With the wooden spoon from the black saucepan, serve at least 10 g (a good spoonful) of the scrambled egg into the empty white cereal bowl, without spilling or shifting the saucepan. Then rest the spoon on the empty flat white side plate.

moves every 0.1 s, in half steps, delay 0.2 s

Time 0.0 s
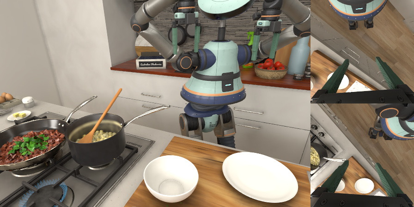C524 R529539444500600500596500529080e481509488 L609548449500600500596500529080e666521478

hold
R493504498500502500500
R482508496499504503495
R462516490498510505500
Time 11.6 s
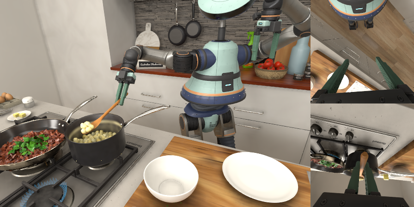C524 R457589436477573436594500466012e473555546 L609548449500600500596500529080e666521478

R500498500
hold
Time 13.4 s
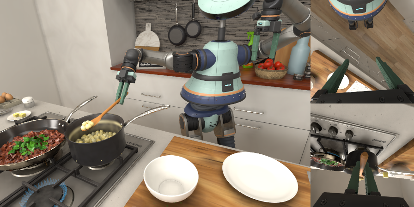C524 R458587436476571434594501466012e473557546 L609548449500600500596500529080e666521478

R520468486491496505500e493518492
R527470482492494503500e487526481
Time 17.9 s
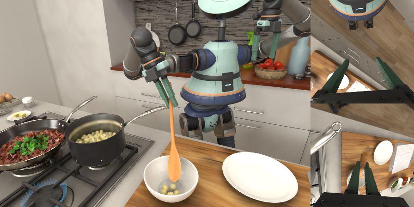C524 R513572391536591477584458464012e471557462 L609548449500600500596500529080e666521478

R501504525471494521500
R498506524472494523500
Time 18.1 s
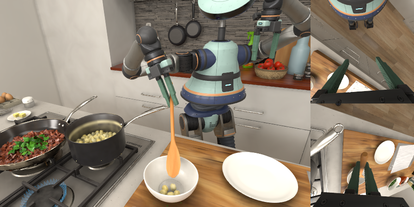C524 R513572394529591470587462470012e468557467 L609548449500600500596500529080e666521478

R494504524476496522500
R485502524480498520500
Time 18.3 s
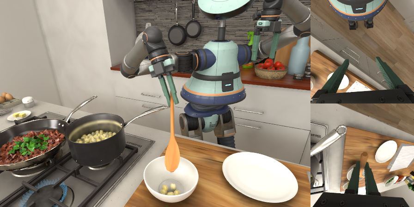C524 R513573397523589460591466476012e465557472 L609548449500600500596500529080e666521478

R474498533488500519500
R462494542495502517500
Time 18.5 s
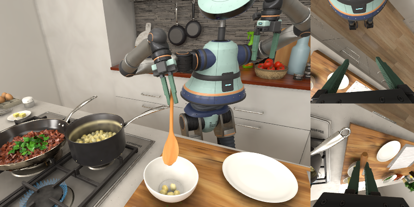C524 R512573399516587452594472480012e463557477 L609548449500600500596500529080e666521478

R454488549504506516500
R448484555507510514500
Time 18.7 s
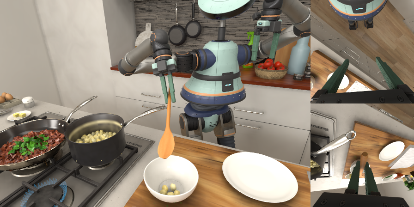C524 R509573403510586449596478481012e462557482 L609548449500600500596500529080e666521478

R447484558509512514500
R447486558509512514500
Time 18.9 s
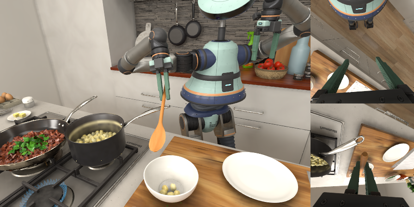C524 R504571409503587450596484478012e461556485 L609548449500600500596500529080e666521478

R446488556510512516500
R445488554512510515500
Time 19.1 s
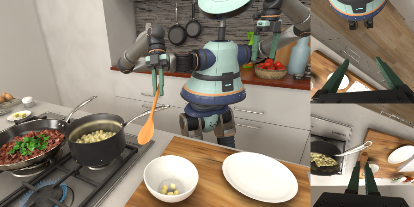C524 R498570415497588453596489473012e460556489 L609548449500600500596500529080e666521478

R445488554511510513500
R447490553509512514500e498484541
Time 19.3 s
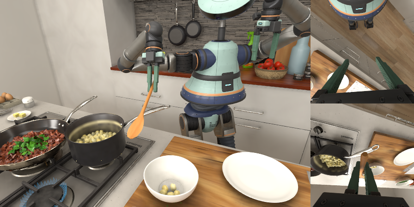C524 R492568421489590457595496468012e460556492 L609548449500600500596500529080e666521478

R450490550511512513500e499470549
R454490544514510510500e501466544
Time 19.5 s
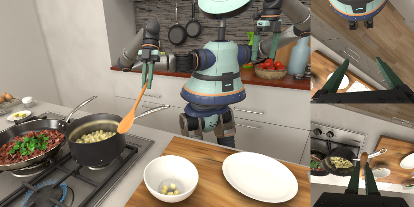C524 R486567427484590461594501465012e459555497 L609548449500600500596500529080e666521478

R463488533517510505500e502468529
R470488524520510497500e507456514
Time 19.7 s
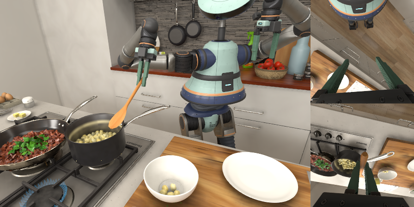C524 R480566433478591466592508461012e460551502 L609548449500600500596500529080e666521478

R479488512524508491500e511448500
R487488500527508486500e513444489
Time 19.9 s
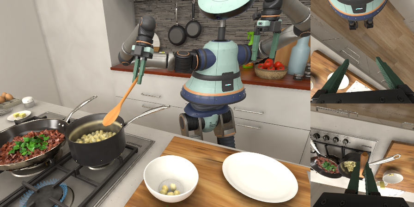C524 R477565436476593473590511458012e460547504 L609548449500600500596500529080e666521478

R489490493528508483500e517440477
R488492490528508483500e520440474
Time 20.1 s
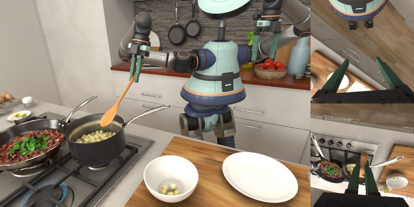C524 R474563437481597487589511456012e462540502 L609548449500600500596500529080e666521478

R487494488526508484500e521448471
R489498487521506488500e521456471
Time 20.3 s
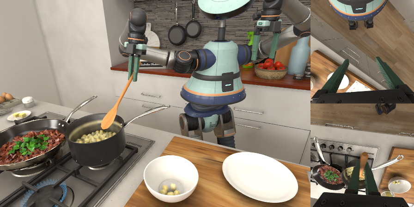C524 R473562436486599496588510454012e464534499 L609548449500600500596500529080e666521478

R490500489514504491500e516470479
R494500494509502495500e512480485
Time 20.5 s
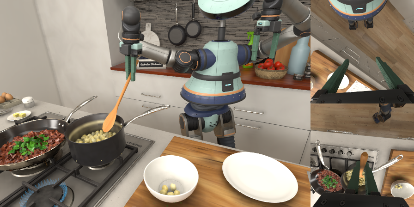C524 R472562435492600506588510453012e466529496 L609548449500600500596500529080e666521478

R497500497e506490494
R499500498502500499500
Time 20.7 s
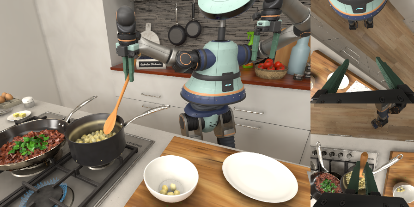C524 R470562434495599511587509452012e467526494 L609548448500600500596500529080e666521478

R500500500
hold
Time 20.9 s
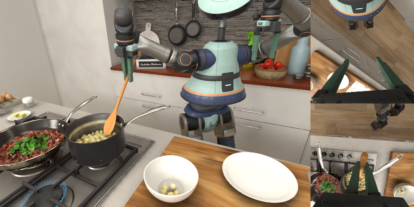C524 R470562434496599512587509452012e468526494 L609548449500600500596500529080e666521478

R498502501
R495504498e502496499
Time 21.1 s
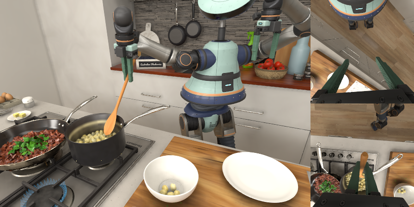C524 R470562434496599512587509452012e468526494 L609548449500600500596500529080e666521478

R490508495502496499500e506490498
R484516491506492500500e510484492
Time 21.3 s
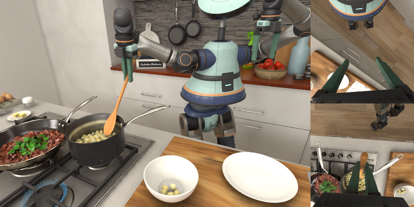C524 R470562433496599512587509452012e468526494 L609548449500600500596500529080e666521478

R478522487506490500500e510484488
R473528484504490501500e510486488
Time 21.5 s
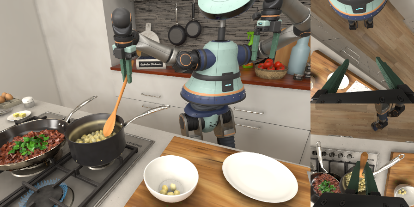C524 R468564433496599514589510455012e469524493 L609548449500600500596500529080e666521478

R474530482499492504500e508488493
R479534482491494510500e500498506
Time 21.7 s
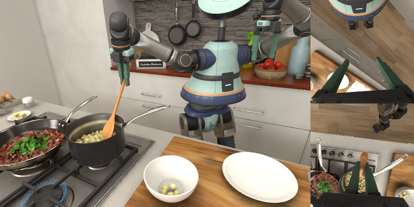C524 R464568430495599516591511459012e470523491 L609548449500600500596500529080e666521478

R483538483483496512500
R486544484477498513500
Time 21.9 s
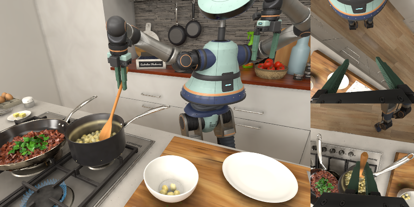C524 R462572429490599512591514461012e470522492 L609548448500600500596500529080e666521478

R487546481476500515500
R485548478474502516500
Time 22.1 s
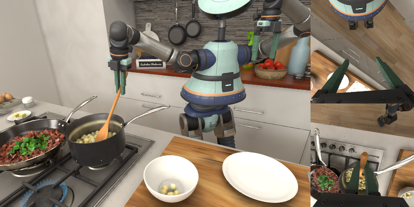C524 R461576427487599505591514460012e469524495 L609548449500600500596500529080e666521478

R485546476474502516500
R489540481476500515500
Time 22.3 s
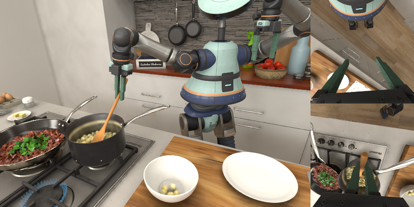C524 R460581425481598496590516458012e467526499 L609548449500600500596500529080e666521478

R493528486480500514500
R495514493483500511500
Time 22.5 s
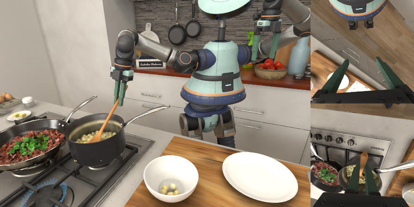C524 R458586423476596487589517457012e467527502 L609548449500600500596500529080e666521478

R501506502486500507500
R502500506488500507500
